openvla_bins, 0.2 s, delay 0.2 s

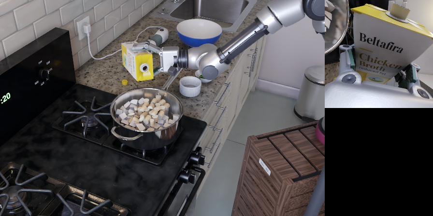R -88 -164 1295, -100 3 7, -6 -91 -41, 86. Camera 879, 2 -79 -61

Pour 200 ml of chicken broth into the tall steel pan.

128 129 129 134 128 129 183
